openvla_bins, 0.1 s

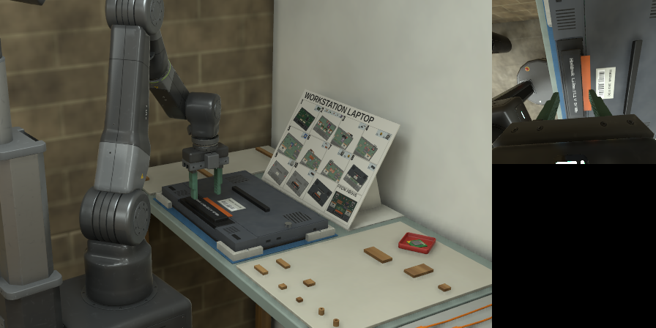R -103 71 1957, 0 94 34, 86 -17 48, 57. Base. Camera 827, 1 -94 -34

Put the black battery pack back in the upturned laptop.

127 112 122 128 128 128 184 128 128 128
